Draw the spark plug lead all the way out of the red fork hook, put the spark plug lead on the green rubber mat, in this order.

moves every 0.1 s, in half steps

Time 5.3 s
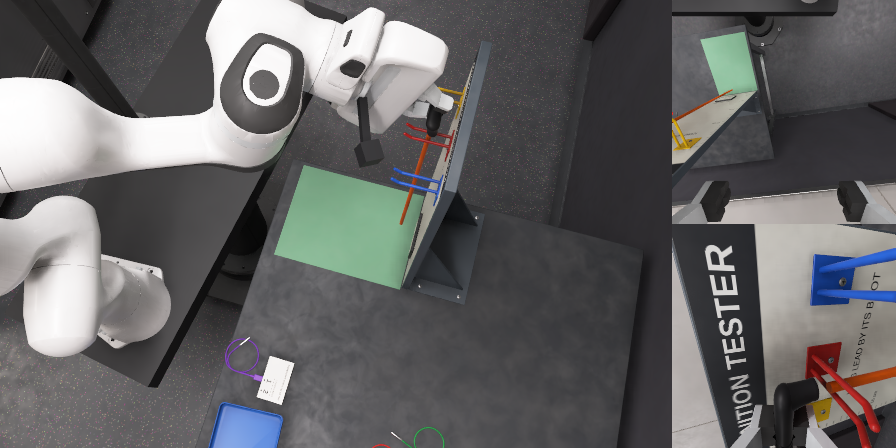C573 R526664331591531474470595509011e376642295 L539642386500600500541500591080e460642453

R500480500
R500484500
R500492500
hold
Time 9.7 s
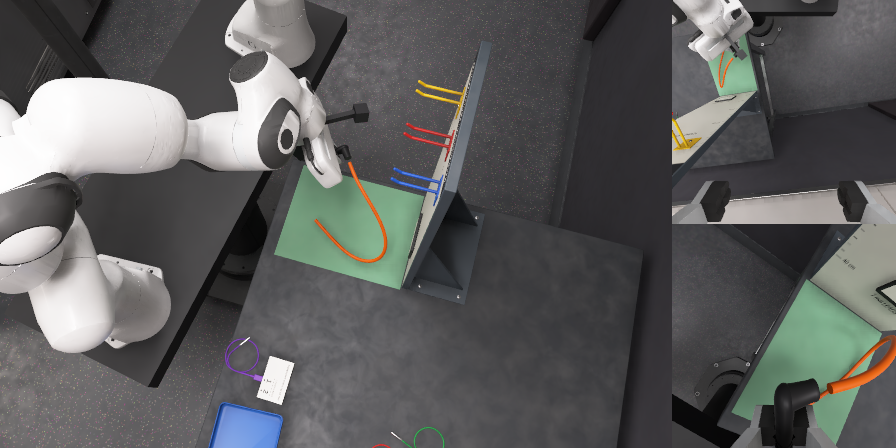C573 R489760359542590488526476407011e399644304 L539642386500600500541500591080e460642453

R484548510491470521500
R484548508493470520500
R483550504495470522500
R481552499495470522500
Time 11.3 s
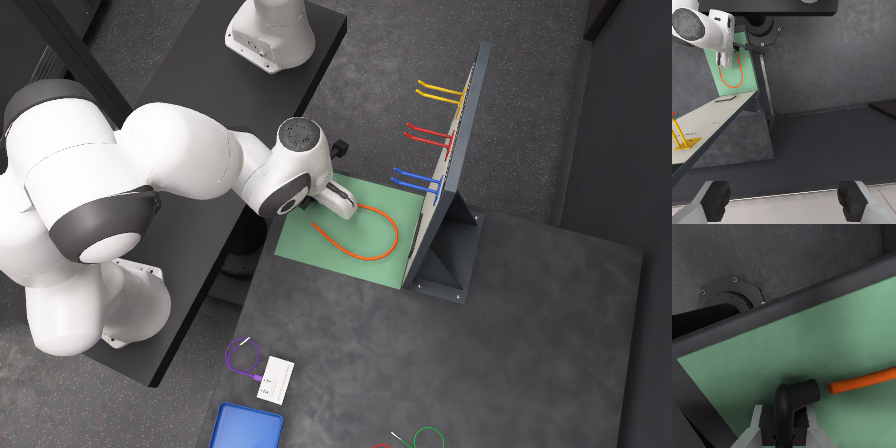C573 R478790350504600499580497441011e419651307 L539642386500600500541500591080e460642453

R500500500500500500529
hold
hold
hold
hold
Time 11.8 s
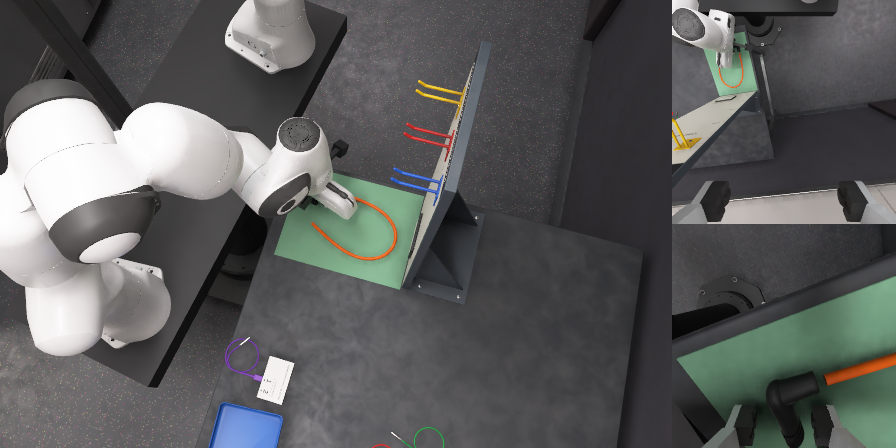C573 R478790350504600499580497441040e419651307 L539642386500600500541500591080e460642453

hold
R500494500
R500472500
R500444500
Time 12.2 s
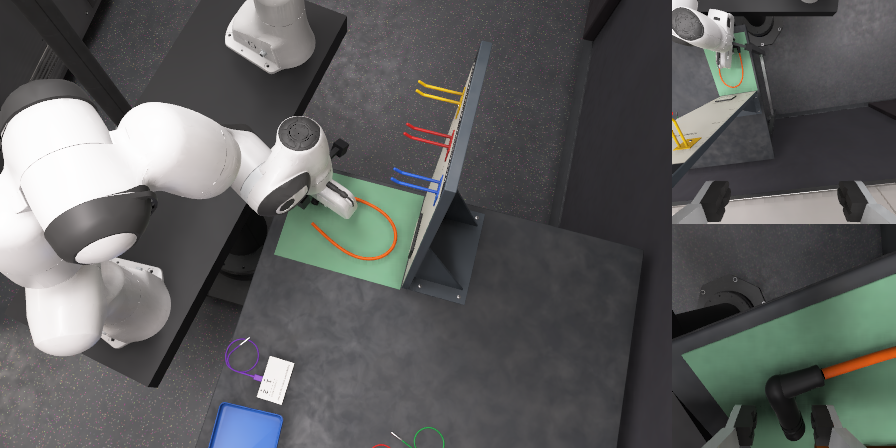C573 R478788349504600499580497441040e417650306 L539642386500600500541500591080e460642453

R500420500500506500500
R502406500500512500500
R502402500498514500500
R500410500499514502500
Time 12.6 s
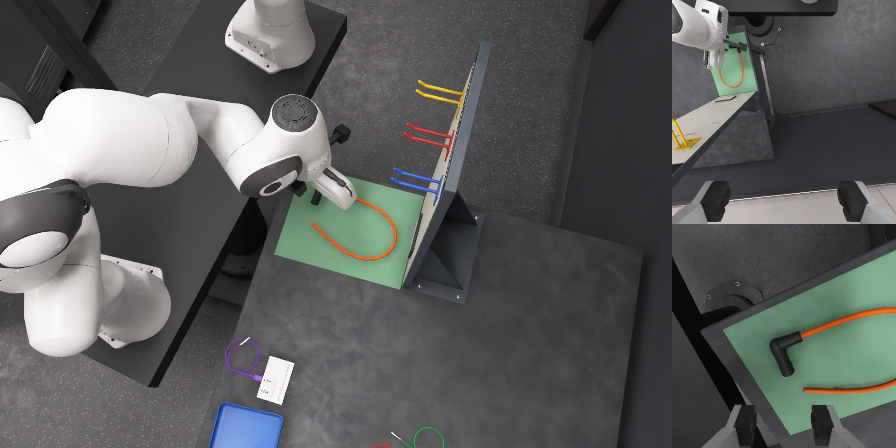C573 R478769349504600499576496435040e399644303 L539642386500600500541500591080e460642453

R499430502500512502500
R500450502500508500500
R500476500498504500500
R500492500
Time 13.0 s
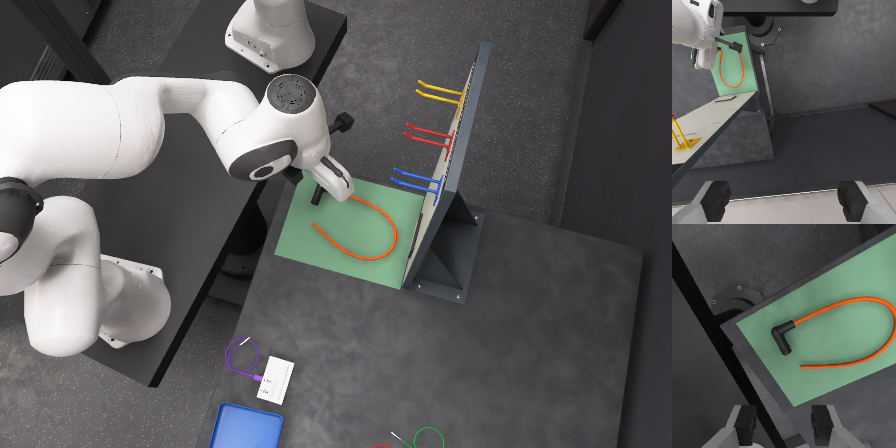C573 R478758349504600499572496430040e390642302 L539642386500600500541500591080e460642453

hold
hold
hold
hold
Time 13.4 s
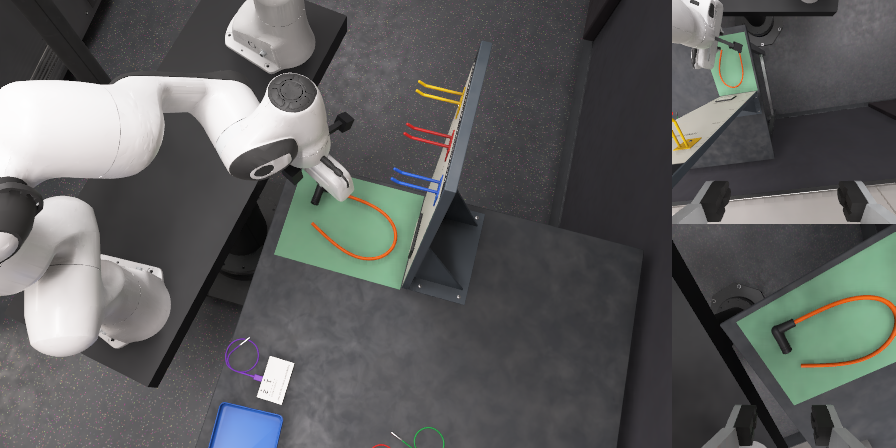C573 R478758350503600498572496430040e390642302 L539642386500600500541500591080e460642453

hold
hold
hold
hold
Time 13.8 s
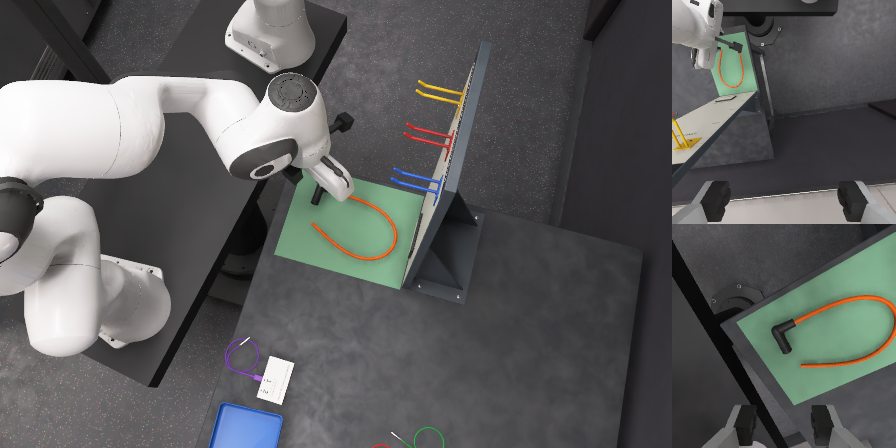C573 R478758350503600498572496430040e390642302 L539642386500600500541500591080e460642453

done
